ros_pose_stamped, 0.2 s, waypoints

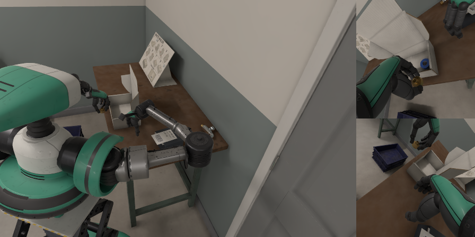R 422 -109 993, -1 -1 -100, 62 78 -2, 65, tips 15 6 124, 21 87 125, 4 87 125, -12 87 121, -27 86 110. L 482 101 1013, 0 0 -100, -85 53 0, 22, tips 15 -26 124, 21 -63 125, 4 -63 126, -13 -57 121, -28 -59 109. Base. Camera -353 -514 1771, 76 18 -63, 29 -95 8
right_pose: {position: {x: 0.4218, y: -0.1089, z: 0.9933}, orientation: {x: -0.329, y: -0.944, z: 0.008, w: 0.002}}
right_gripper: {position: 0.0653}
right_thumb: {thumb_x: 0.0146, thumb_y: 0.0063, thumb_z: 0.1244}
right_index: {index_x: 0.0208, index_y: 0.0867, index_z: 0.1253}
right_middle: {middle_x: 0.0036, middle_y: 0.0867, middle_z: 0.1252}
right_ring: {ring_x: -0.0122, ring_y: 0.0871, ring_z: 0.1215}
right_little: {little_x: -0.0269, little_y: 0.0858, little_z: 0.1101}
left_pose: {position: {x: 0.4820, y: 0.1011, z: 1.0127}, orientation: {x: 0.483, y: -0.876, z: 0.000, w: 0.003}}
left_gripper: {position: 0.0217}
left_thumb: {thumb_x: 0.0150, thumb_y: -0.0263, thumb_z: 0.1242}
left_index: {index_x: 0.0207, index_y: -0.0631, index_z: 0.1253}
left_middle: {middle_x: 0.0036, middle_y: -0.0628, middle_z: 0.1256}
left_ring: {ring_x: -0.0126, ring_y: -0.0565, ring_z: 0.1215}
left_little: {little_x: -0.0275, little_y: -0.0587, little_z: 0.1093}
base: {forward: 0.0000, left: 0.0000, turn_left: 0.000}

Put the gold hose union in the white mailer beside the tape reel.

right_pose: {position: {x: 0.4227, y: -0.1098, z: 0.9927}, orientation: {x: -0.329, y: -0.944, z: 0.008, w: 0.002}}
right_gripper: {position: 0.0656}
right_thumb: {thumb_x: 0.0147, thumb_y: 0.0055, thumb_z: 0.1244}
right_index: {index_x: 0.0208, index_y: 0.0869, index_z: 0.1253}
right_middle: {middle_x: 0.0037, middle_y: 0.0872, middle_z: 0.1252}
right_ring: {ring_x: -0.0121, ring_y: 0.0872, ring_z: 0.1215}
right_little: {little_x: -0.0278, little_y: 0.0899, little_z: 0.1085}
left_pose: {position: {x: 0.5303, y: 0.0856, z: 1.0073}, orientation: {x: 0.479, y: -0.878, z: 0.000, w: 0.003}}
left_gripper: {position: 0.0066}
left_thumb: {thumb_x: 0.0166, thumb_y: -0.0454, thumb_z: 0.1190}
left_index: {index_x: 0.0200, index_y: -0.0511, index_z: 0.1213}
left_middle: {middle_x: 0.0046, middle_y: -0.0566, middle_z: 0.1236}
left_little: {little_x: -0.0276, little_y: -0.0586, little_z: 0.1093}
base: {forward: 0.0001, left: 0.0001, turn_left: 0.000}
